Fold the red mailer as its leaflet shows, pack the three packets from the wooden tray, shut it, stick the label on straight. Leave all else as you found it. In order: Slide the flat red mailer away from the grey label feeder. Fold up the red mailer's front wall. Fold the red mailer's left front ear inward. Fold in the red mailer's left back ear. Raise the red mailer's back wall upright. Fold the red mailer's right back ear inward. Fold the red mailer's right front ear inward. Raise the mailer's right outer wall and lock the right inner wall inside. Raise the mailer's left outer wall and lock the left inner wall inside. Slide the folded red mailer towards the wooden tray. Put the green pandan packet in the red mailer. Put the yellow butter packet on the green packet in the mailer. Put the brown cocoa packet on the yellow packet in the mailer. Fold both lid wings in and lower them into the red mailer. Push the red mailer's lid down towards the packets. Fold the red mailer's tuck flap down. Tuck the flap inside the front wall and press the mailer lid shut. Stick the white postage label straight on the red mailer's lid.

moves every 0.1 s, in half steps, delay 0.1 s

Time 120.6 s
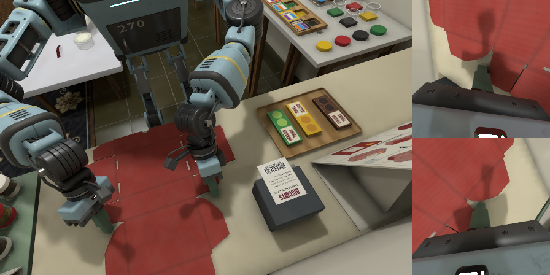C557 R429644278516586452479455413000e360588351 L497643300516586451473551582000e522582395

R484506552 L481512561
R484506552 L481512561504498502500e535490515
R483508551502498501500 L481512561
R483508551 L481512559
R483508551 L481512561504498500500
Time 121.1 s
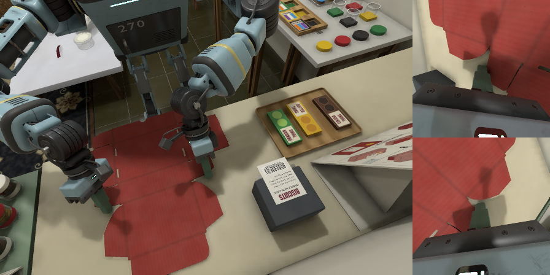C557 R426643291517586452480455413000e350587354 L493643314516585451473552581000e532579399

R483508549504498502500 L481512559
R488508538 L486512544506498502500
R492508523 L490512528
hold
R498508506
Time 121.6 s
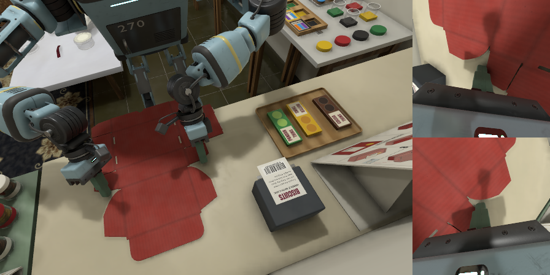C557 R422643301517586452481455413000e343587357 L489643324517586451471552581000e537579401

hold
hold
R500484500 L498492506
R502464501 L495474507e502478501
R513460521512502498500 L477466529e502472501
R521476548523504497540 L454476563e502480501
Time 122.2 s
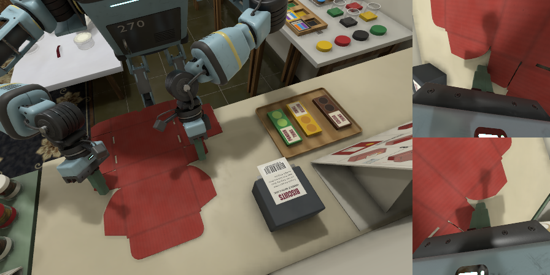C557 R423639302517587453481457412000e343585356 L488640326516586453471550581000e537577401

R524488560529504497540 L442484580501500498500e493486495
R524492560529504497540e514492493 L442486582e490488493
R523498558528504496540e513492495 L442486582503500499500e484490491
R521502552528504496540 L442488582e481492490
R520510550530506495537 L443492584e475496487
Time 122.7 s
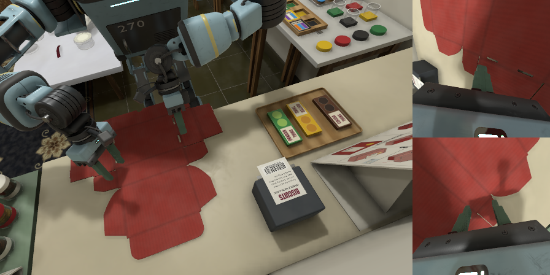C557 R429636317518595476476481405055e346583355 L473636347517587453472550582000e535573400

R520514545528504496500 L443492584503500499500e469498485
R521522548520502498500 L444496585e459500483
R521534548513502499500 L446504586503500499500
R514538530 L446508586503500499500
R505538509 L448518582503500497500
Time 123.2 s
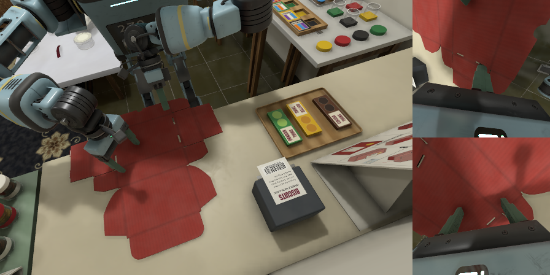C557 R434642330520598494473500404085e350586354 L458635370518587455472549583000e526573396

R500524500 L452534577505500498500
L460552568505500498500e443534487
L480570531506500496500
L498568495508500497500
L506510476509500499500
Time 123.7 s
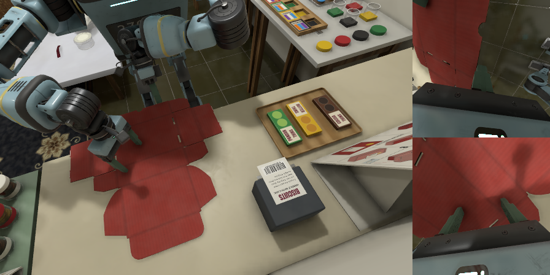C557 R434644330520598494473500404085e350588354 L448648386521588458474546585000e511581392

L510446472510500502500
L512426462511500505500
L516436446511498505500
L520458432513498505500
L521480424515500506500
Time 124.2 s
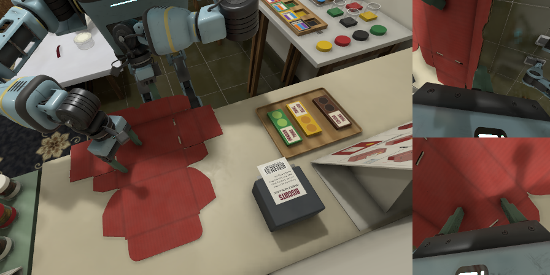C557 R435644330520598494472500404084e350588354 L452636377519593468471536589000e518577393

L524506423517500507500e521500507
L523526430515500506500
L518530453511500505500
L509520484
L505500524497498503500
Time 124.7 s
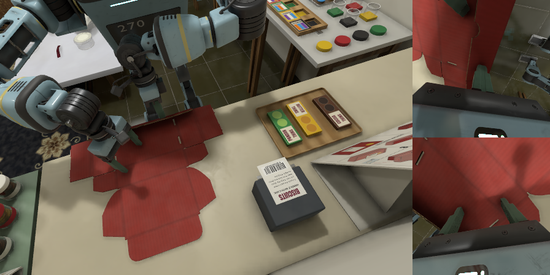C557 R435644330520598494472500404084e350587354 L456638363513597481470522593000e523577395

L511490557490498504500
L527494570487500505500
L546502565484500506500
L564514544486500507500
L572518520490500509500e581506550
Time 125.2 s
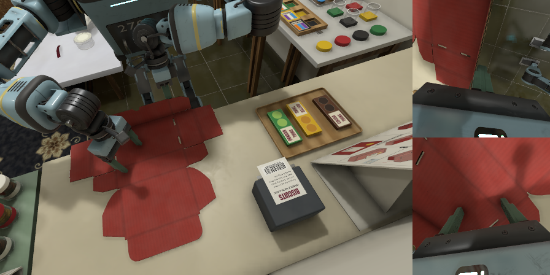C557 R435644330520598494472500404084e350588354 L463637378509595470468531589000e533578399

L557506483501500513500
L530490450513502521500
L499486430518504525500
L472484427517504527500
L443484445518504525500
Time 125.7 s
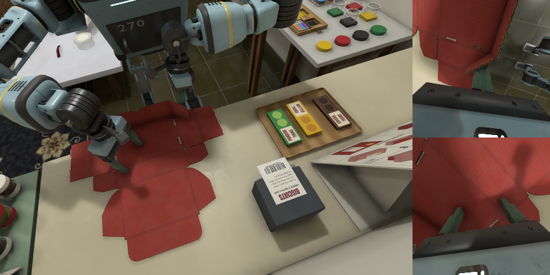C557 R435644330520598494472500404084e350587354 L471636369492597476465520592000e548579409

L424490470514504523500
L419504501511504520500e461518475
L427516523510504517500e470522483
L450518525508504512500
L480510511505502509500
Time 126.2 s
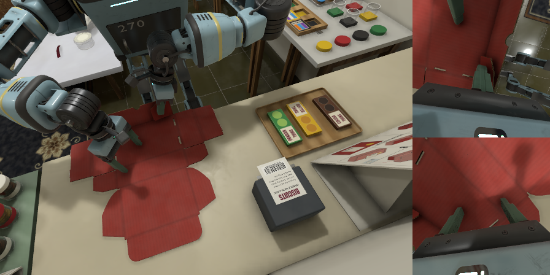C557 R435644330520598494472500404084e350588354 L452637367473596488466502594000e539584403

L511490479505502509500
L539472449505504509540
L558460444505504509540
L565454454504502510540
L573456466504502510540
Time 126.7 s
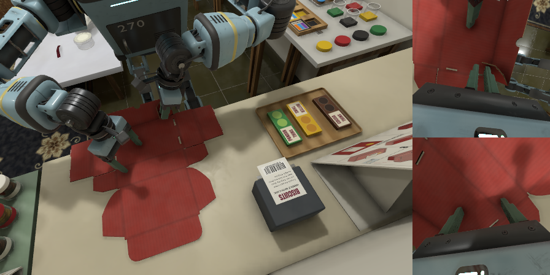C557 R435644330520598494472500404084e350587354 L460630359465594493469495595020e542584405

L579460473505504509540
L583468479506504507540e538486529
L581476484504502506529
L551488491502500505500
hold
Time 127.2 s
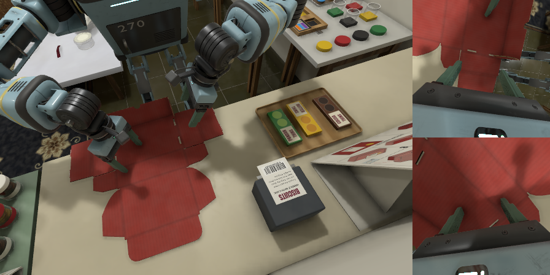C557 R435644330520598494472500404084e350588354 L481621353458591498472490595085e552582413

L501500498
hold
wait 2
L499504497
L500504496
hold
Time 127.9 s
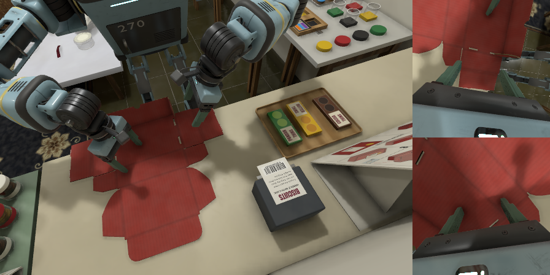C557 R435644330520598494472500404084e350588354 L482621353457590498472489595085e553582414

hold
hold
R498500504 L512502498
R495484513 L522504499499500502500
R479480534502500510500 L527506498498500504500
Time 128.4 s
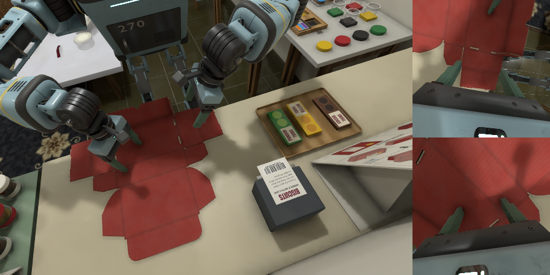C557 R434643330520598494473500404085e350587354 L483621352457590498472489595085e553582414

R462488558505500519500 L526508500498500504500
R461502562509500525500e501486498 L524510499498500504500
R470514550508500527500 L522514499498500504500
R484528528506500518500 L520520498500500504500
R493534510500500506500 L516524498500502504500
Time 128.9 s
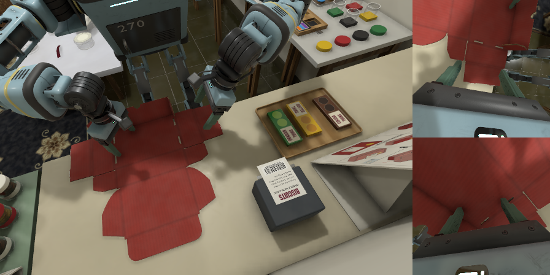C557 R426643344501600499472500404085e350585354 L490624352454589497472489596085e557584418

R498522499486500496500 L512524498498500504500
R498520499473500493500 L507526499498500504500
R499518497465500490500 L506528496498500504500
R499518497463500489500 L502530494498500504500
R498520495463500491500 L500528496498500504500
